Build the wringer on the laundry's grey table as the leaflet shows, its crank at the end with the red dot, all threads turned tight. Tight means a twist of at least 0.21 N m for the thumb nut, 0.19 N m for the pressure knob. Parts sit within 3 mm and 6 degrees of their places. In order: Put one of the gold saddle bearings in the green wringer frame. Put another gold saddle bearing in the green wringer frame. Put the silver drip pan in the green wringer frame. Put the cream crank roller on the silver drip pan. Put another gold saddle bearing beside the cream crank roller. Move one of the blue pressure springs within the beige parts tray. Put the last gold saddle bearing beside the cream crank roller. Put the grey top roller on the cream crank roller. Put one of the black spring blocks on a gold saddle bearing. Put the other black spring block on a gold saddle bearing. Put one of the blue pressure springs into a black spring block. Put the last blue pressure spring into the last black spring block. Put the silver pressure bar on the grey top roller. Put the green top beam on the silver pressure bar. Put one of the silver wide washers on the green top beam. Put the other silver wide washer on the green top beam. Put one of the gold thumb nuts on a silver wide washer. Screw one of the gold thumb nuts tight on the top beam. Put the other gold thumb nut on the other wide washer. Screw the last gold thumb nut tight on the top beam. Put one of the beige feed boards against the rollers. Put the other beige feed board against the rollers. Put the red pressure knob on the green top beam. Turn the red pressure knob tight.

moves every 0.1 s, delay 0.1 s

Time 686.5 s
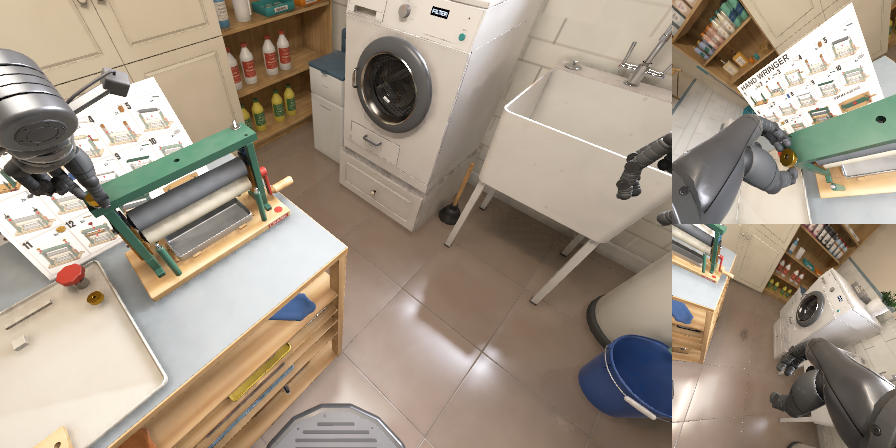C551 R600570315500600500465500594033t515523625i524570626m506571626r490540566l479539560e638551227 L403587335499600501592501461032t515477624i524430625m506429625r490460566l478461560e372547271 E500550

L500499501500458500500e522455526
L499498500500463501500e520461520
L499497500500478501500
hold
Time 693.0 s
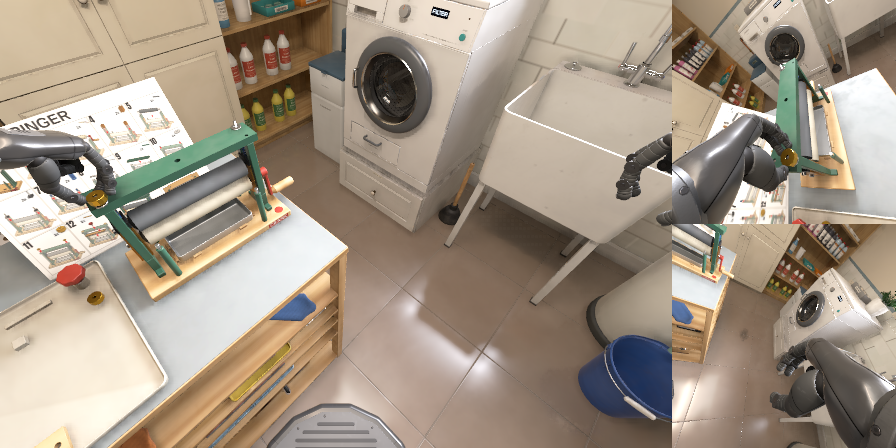C551 R600570315500600500466500594033t515523625i524570626m506571626r490540566l479539560e639551228 L403587335499600501462501408019t505469623i524433626m506436625r490457556l478458551e364549242 E500550

Lt510511501m500490500r500503503l501503503
Lt510511501m500490500r500502506l500501504
Lt504505500m500496500r500501504l500501503
Lt500500501i500500499l500501506
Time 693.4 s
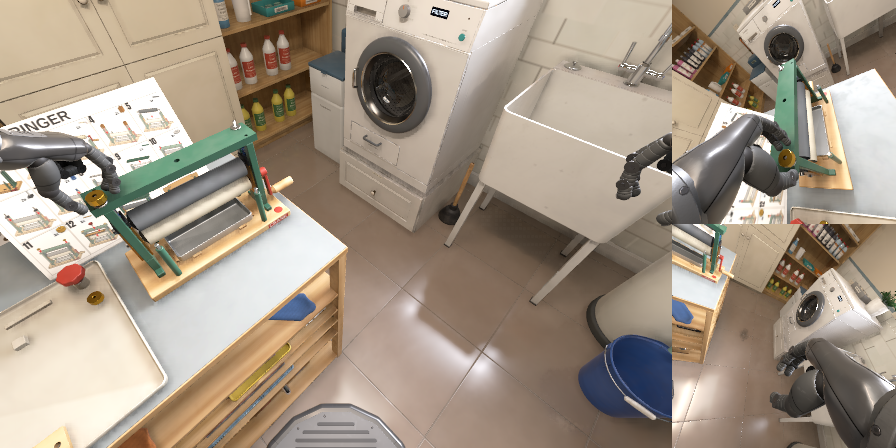C551 R600570315500600500465500594033t515523625i524570626m506571626r490540566l479539560e638551228 L404587335499600500462500408039t517481624i524427626m506426625r490460560l478460554e363549242 E500550

Lt498498500r500500502
hold
Lr500500502
Lr500500502l501500501
Lr500500502
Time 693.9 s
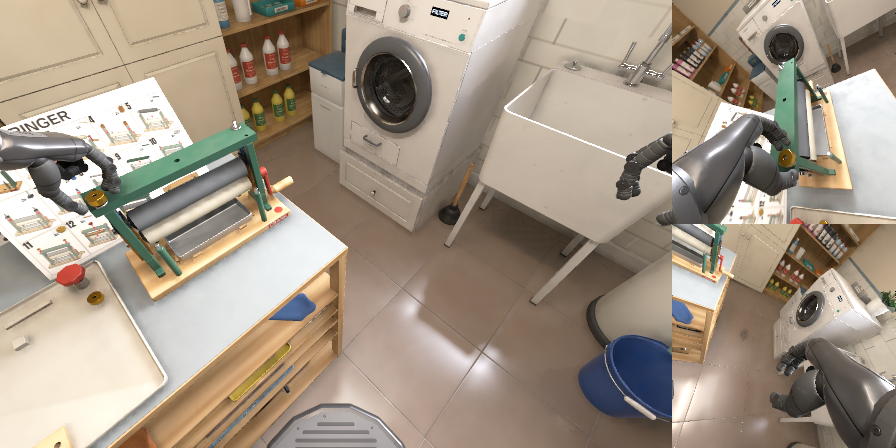C551 R600570315500600500465500594033t515523625i524570626m506571626r490540566l479539560e638551228 L404587335499600500462500407037t515479624i524427625m506426625r490460564l478461559e363549242 E500550

Lr500500502
hold
L498491500500502500500t500499500
L495480498500505500500t500493499i499503500m500503500r500500499l500500499
L491476496500511500500t500498500i500502500r500500501l500499500
L487481493500516500500t500495500i500502500r499500500l500500499
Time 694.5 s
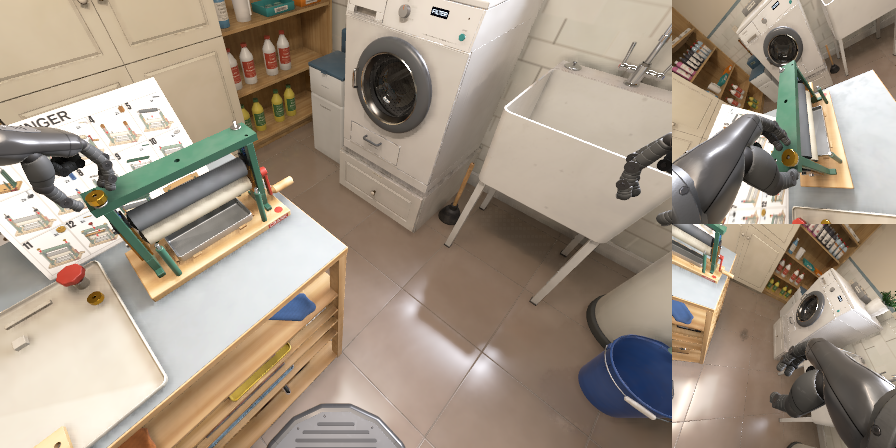C551 R600570315500600500465500594033t515523625i524570626m506571626r490540566l479539560e638551228 L403584334499600500460500409035t515478624i524427625m506427625r490460565l479461560e363549242 E500550

L484490492500519500500t500502501i500499501m500500501r500500501
L483495492500519500500i500500501l501500500
L484501492500520500500l500500501
L484505491500520500500i500501500
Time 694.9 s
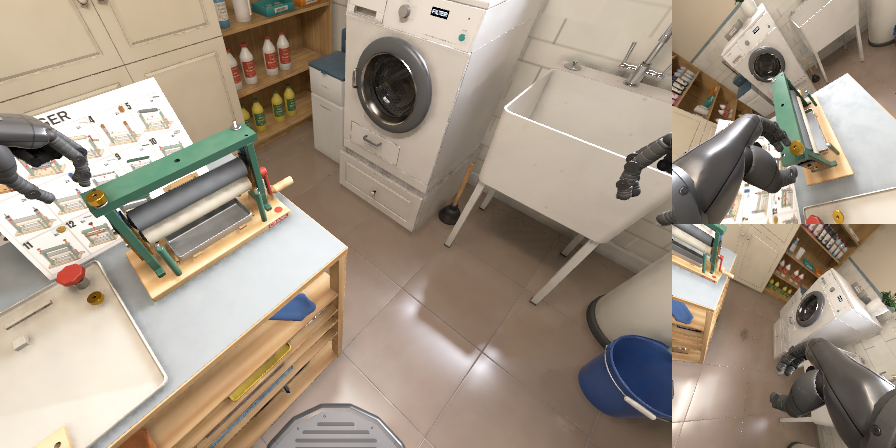C551 R600570315500600500465500594033t515523625i524570626m506571626r490540566l479539560e638551228 L397579331499600501440500420032t515476624i524428626m506429626r490460566l479461559e363549241 E500550

L484511491499520500500
L483516492499519500500
L484522492499520500500
L484527492500520500500
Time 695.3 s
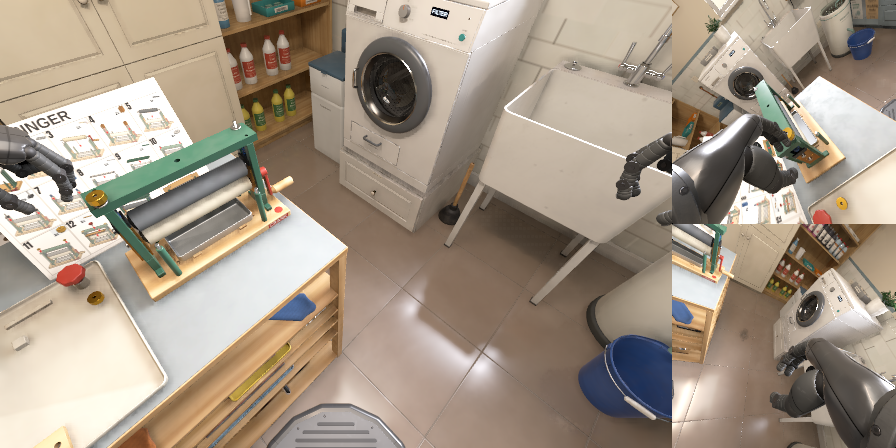C551 R600570315500600500465500594033t515523625i524570626m506571626r490540566l479539560e638551228 L391582327499600501421500439033t515477625i524429626m506429626r490460566l478461560e363550241 E500550

L484533492500520500500
L483537492500519500500
L484543491499520500500
Re500501500 L484548491499520500500e501497512
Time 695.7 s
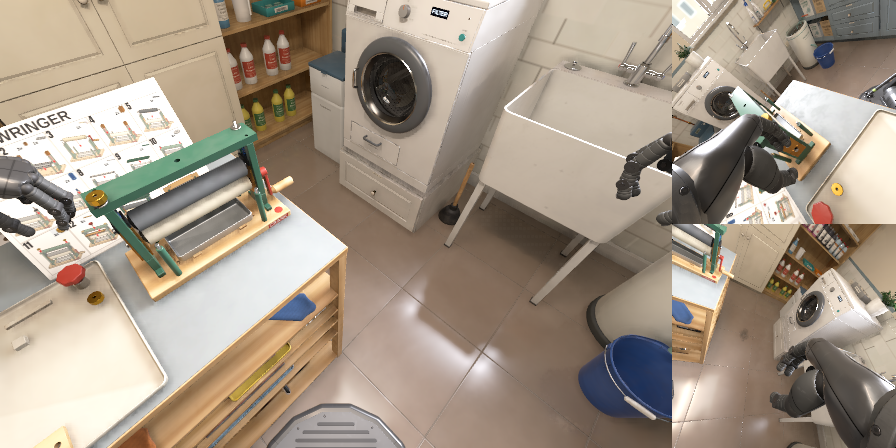C551 R600570315500600500465500594033t515523625i524570626m506571626r490540566l479539560e638551228 L385595324500600501407500462033t515477625i524429626m506429626r490460566l478461560e363551242 E500550

L485551492500519500500e502497516
L485552493500518500500
L487555494500515501500
L490555495500512501500
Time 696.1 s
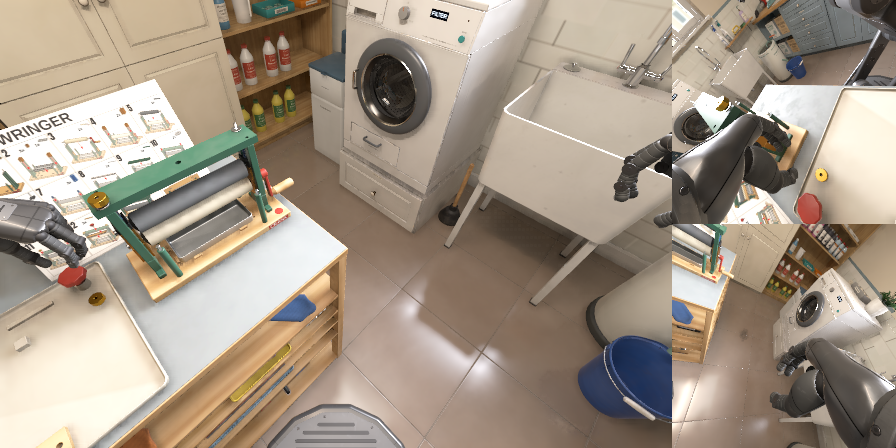C551 R600571315500600500465500594033t515523625i524570626m506571626r490540566l479539560e638552228 L378618320501600500400501490033t515477625i524429626m506429626r490460566l478461560e365551250 E500550

L494549497501507500500
L498542499500504500500
L500529500
hold
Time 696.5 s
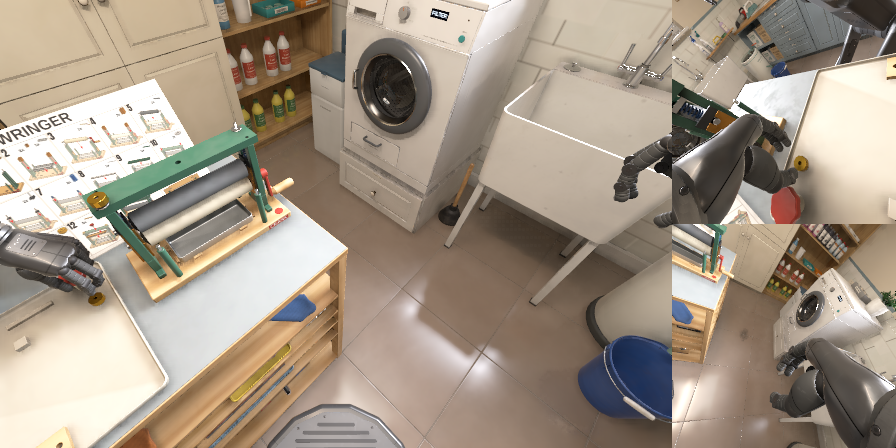C551 R600570315500600500465500594033t515523625i524570626m506571626r490540566l479539560e638552228 L376635319500600500400500499033t515477625i524429626m506429626r490460566l478461560e366554256 E500550

hold
hold
L500499500
hold
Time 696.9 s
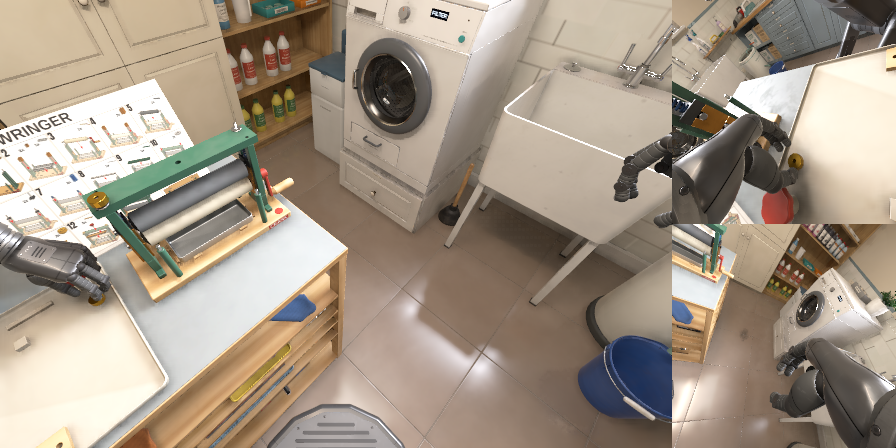C551 R600570315500600500465500594033t515523625i524570626m506571626r490540566l479539560e638552228 L376638319500600500400500500033t515477625i524429626m506429626r490460566l478461560e366555258 E500550

L500505501
L499512502501500500500
L499517502
L499518501e502510505
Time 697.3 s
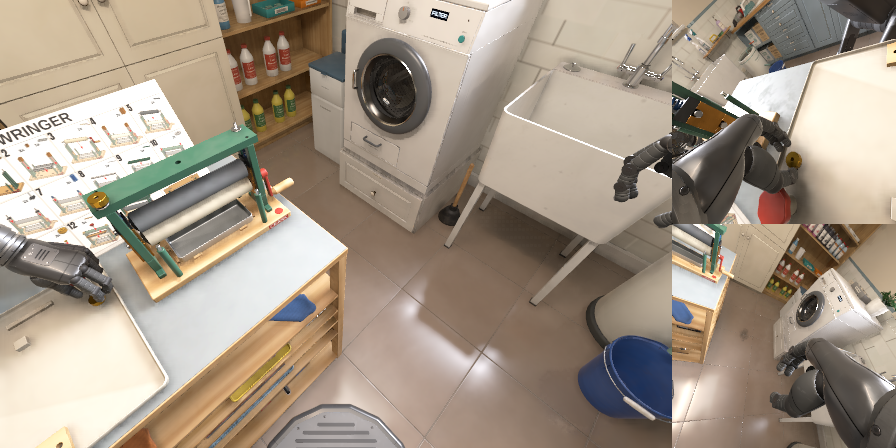C551 R600570315500600500465500594033t515523625i524570626m506571626r490540566l479539560e638552228 L375642319500600500400500500033t515477625i524429626m506429626r490460566l478461560e367556258 E500550

Re500499499 L500512501e501507503
L500506500e500506501
hold
hold
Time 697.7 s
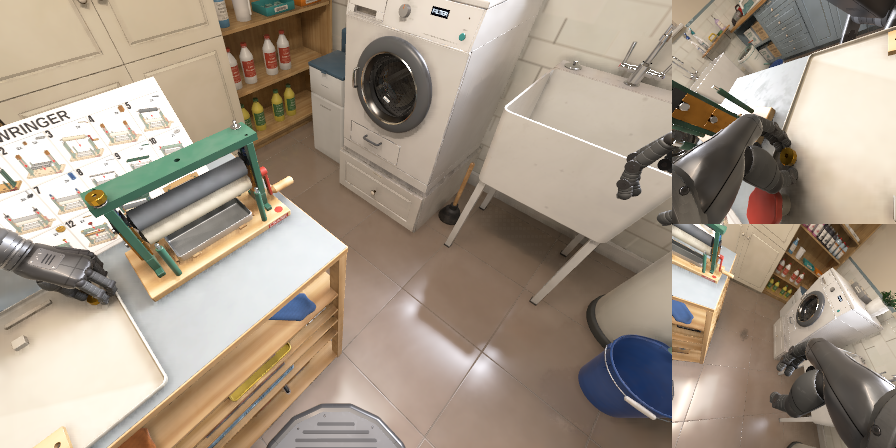C551 R600569315500600500465500594033t515523625i524570626m506571626r490540566l479539560e638551227 L375645319500600501400500500033t515477625i524429626m506429626r490460566l478461560e367557260 E500550

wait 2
Lt500498500i500503500m500502500
Lt500494500i500506500m500506500
Li500506500
Lt500494500i500507500m500506500
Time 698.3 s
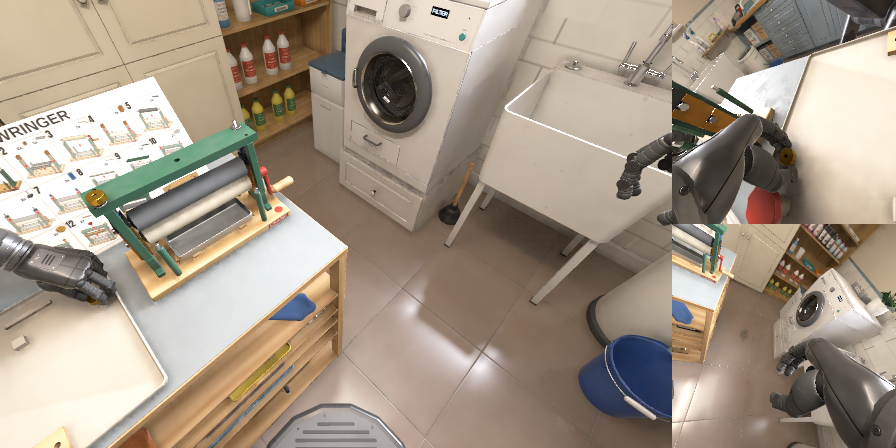C551 R600569315500600500465500594033t515523625i524570626m506571626r490540566l479539560e638551227 L375645319500600501400500500026t515473625i524433626m506432626r490460566l478461560e367558260 E500550

Lt500495500i500504500m500506500
Lt500498499i500503499m500502499
Lt501487496i499507498m500506497r500500498l501500498
Lt502476492i498512496m500510495r500500497l501500497
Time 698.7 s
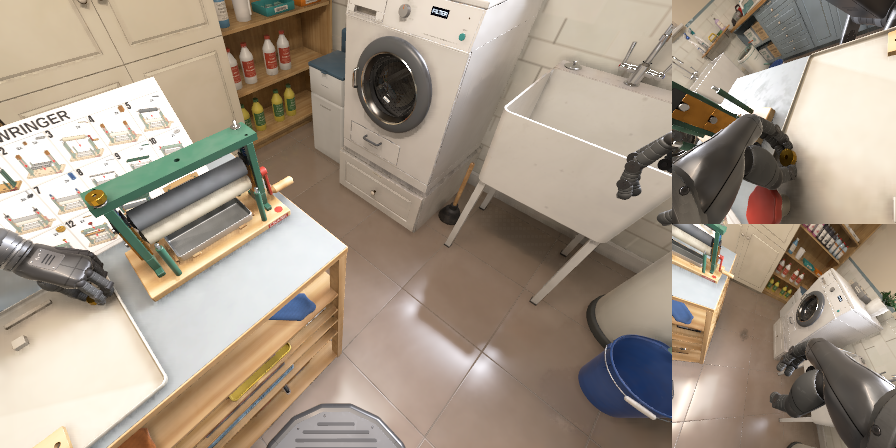C551 R600569315500600500465500594033t515523625i524570626m506571626r490540566l479539560e638551228 L375645319500600501400500500022t515473625i524436626m506436626r490460566l478461560e367558260 E500550

Lt503470488i497515495m500513494
Lt503472489r500500497l501500497
Lt503472489i498516495m499514494r500500497
Ll501500498
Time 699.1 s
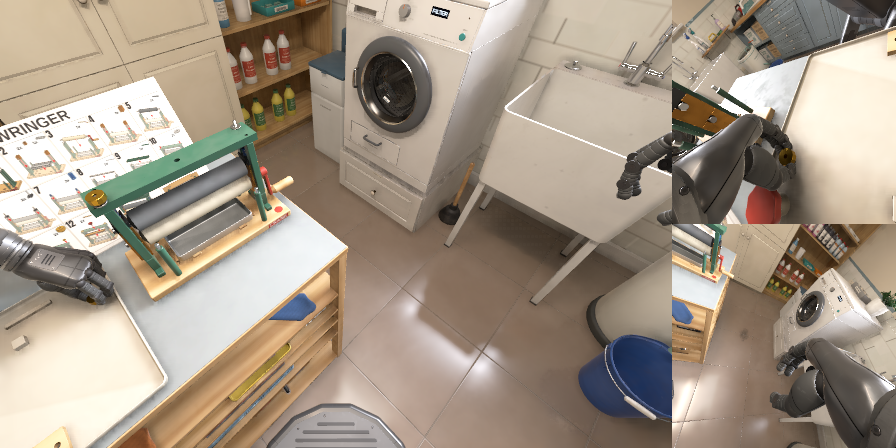C551 R600569315500600500465500594033t515523625i524570626m506571626r490540566l479539560e638551227 L375645319500600501400500500019t515470624i524436626m506436625r490460562l479461556e367558260 E500550

Lr500500497l500500498
hold
Li497514495r500500497l500500498
Lt503480494i497510497m500511496l500499498
L501498500r499499498
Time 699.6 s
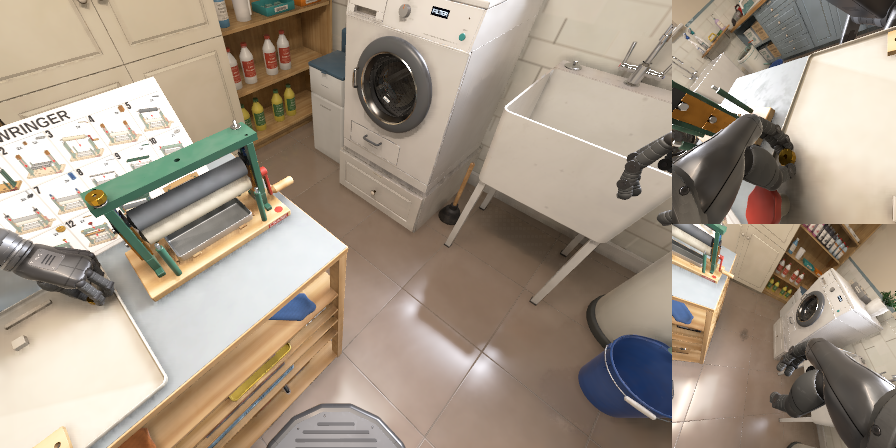C551 R600569315500600500465500594033t515523625i524570626m506571626r490540566l479539560e638551227 L375645319500600501400500500018t515470624i525437626m506436625r491460559l479461554e367558260 E500550

Ll500499499
Li498511496m500510496l500499499
Lt502479493r500499499
hold
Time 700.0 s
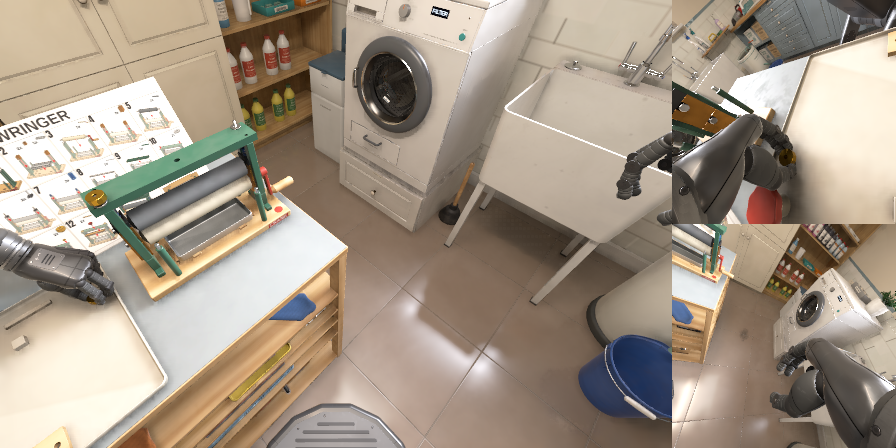C551 R600569315500600500465500594033t515523625i524570626m506571626r490540566l479539560e638551227 L375644319500600501400500500019t515471625i524437626m506436626r490459557l479460552e367558259 E500550

hold
L500483501r500498499l500499499
L500465500
L500449501t503478492
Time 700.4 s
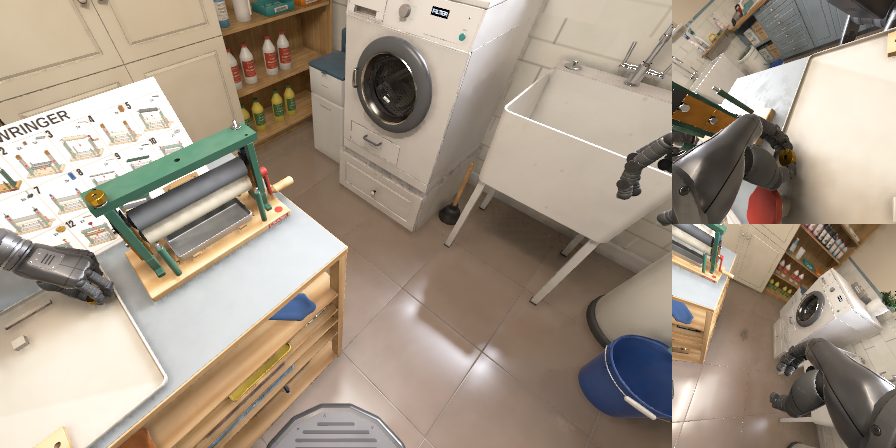C551 R600569315500600500465500594033t515523625i524570626m506571626r490540566l479539560e638551227 L375643319500600501400500500019t515471625i524437626m506436626r490458556l478459551e367557259 E500550

L501443500t502479493
L501440500t503478492
L501439500t503475491i498513496m500512495
L504441503499498500500t503472489i498514495m500513494
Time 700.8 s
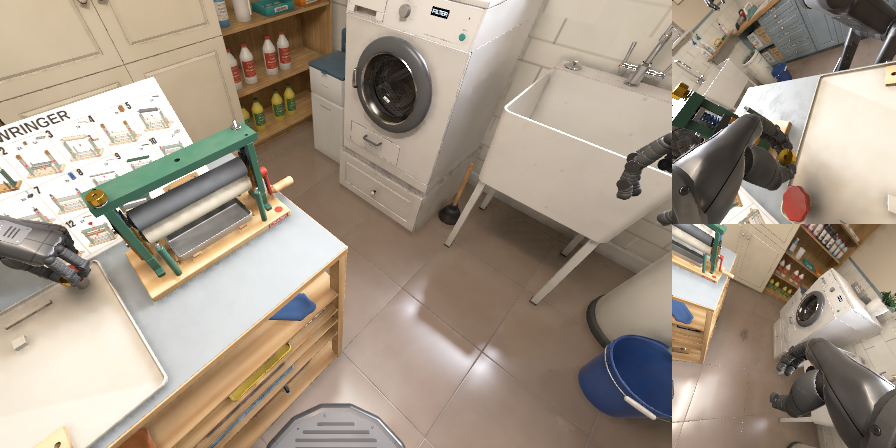C551 R600569315500600500465500594033t515523625i524570626m506571626r490540566l479539560e638551228 L375622319500600501400500500019t515470624i524437626m506436626r490457556l478458551e365553251 E500550

L509443507499495500500t503471489i497515495m500514494
L518445513499492500500i497515495m499514494e501491500
L523448517500489500500e502490504
L529450521500487500500e503489508
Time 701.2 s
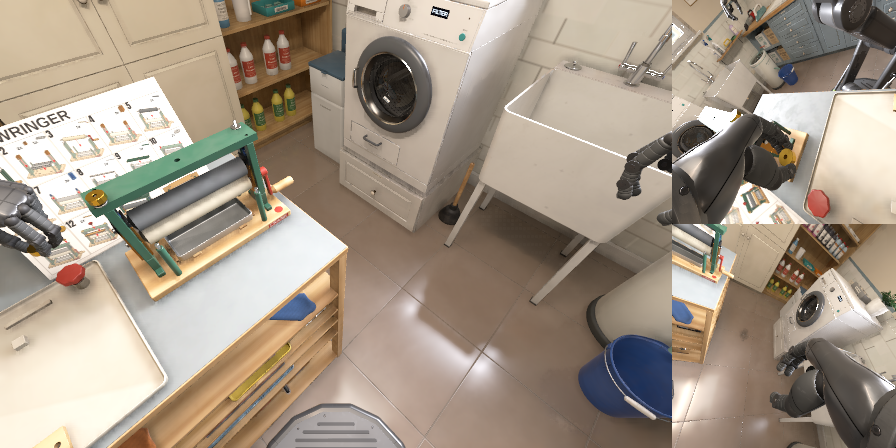C551 R600569315500600500465500594033t515523625i524570626m506571626r490540566l479539560e638551228 L378600321500600501400500494018t515470624i524437626m507436626r490457556l478458551e364550248 E500550

L531454523500486499500e503489510
L534457525500484499500
L536460527500483500500
L539467528500481500500
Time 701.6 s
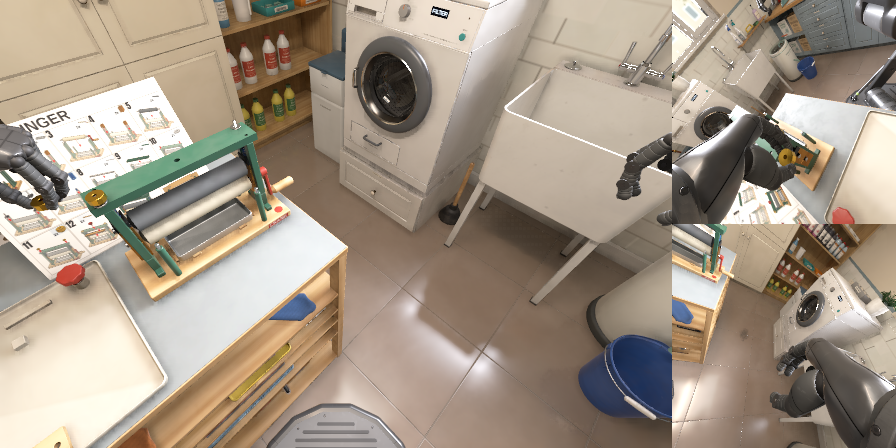C551 R600569315500600500465500594033t515523625i524570626m506571626r490540566l479539560e638551227 L390581330500600501403500475018t515470624i524437626m506436626r490457556l478458551e365546252 E500550

L541473530500480500500
L543484531500479499500
L543493532501479500500
L543505531501479500500e509489520
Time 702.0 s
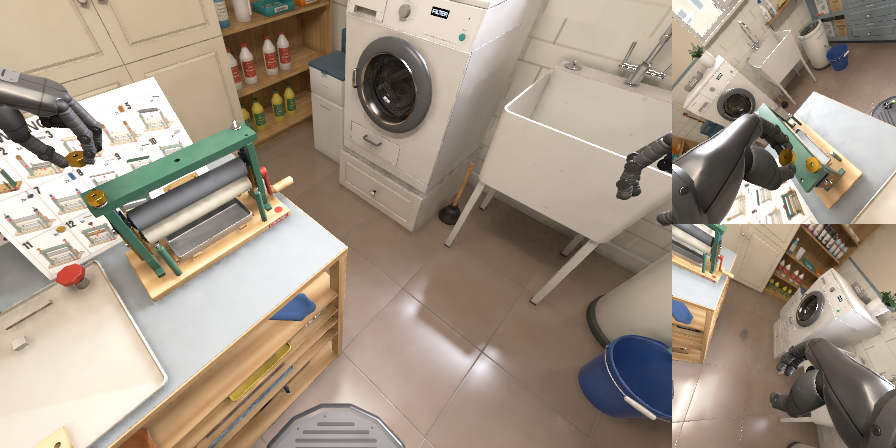C551 R600569315500600500465500594033t515523625i524570626m506571626r490540566l479539560e638551227 L406570341500600500413500451018t515470624i524437626m506436626r490457556l478458551e368541260 E500550

L541514531501480500500e510489520
L536520527500482499500
L529520522500486499500
L517513512501491500500
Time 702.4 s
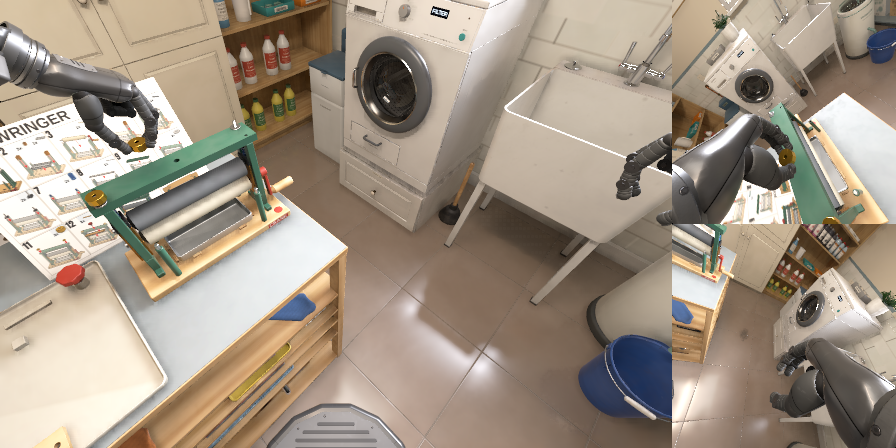C551 R600570315500600500465500594033t515523625i524570626m506571626r490540566l479539560e638551227 L422574353499600500429500429018t515470624i524437626m506436626r490457556l478458551e372537268 E500550

L507506505
hold
hold
hold
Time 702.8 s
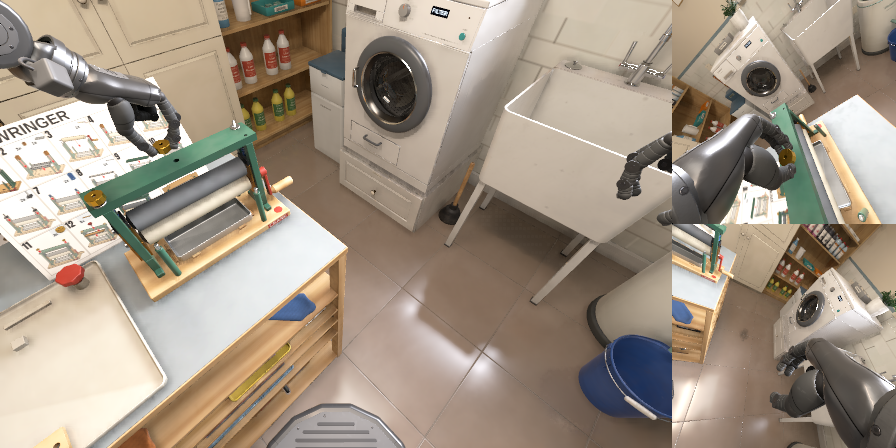C551 R600569315500600500465500594033t515523625i524570626m506571626r490540566l479539560e638551227 L426578356499600501435500424018t515470624i524437626m506436626r490457556l478458551e373536271 E500550

hold
L499500500
hold
L499500500
L499500500
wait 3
